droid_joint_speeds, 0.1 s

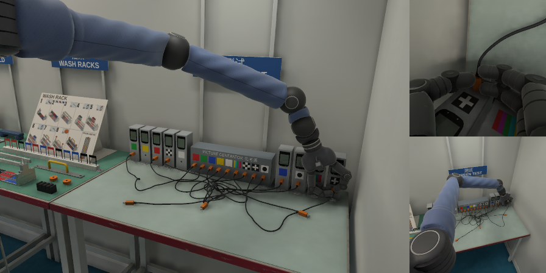R joints 83 38 113 73 41 -2 95, 319 -1159 39, -15 -45 -88, 40 78 -47, 4, tips 0 -15 158, 15 9 159, -15 14 160. Torso joints 767. Base. Camera -601 -589 543, 95 -12 -30, -12 -99 2

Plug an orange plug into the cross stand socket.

[0.00, 0.00, 0.00, 0.01, 0.00, -0.01, 0.00, 0.96, 0.000, -0.110, 0.040, 0.000, 0.110, 0.031, 0.000, 0.100, 0.030, 0.000, 0.000, 0.000, 0.00]
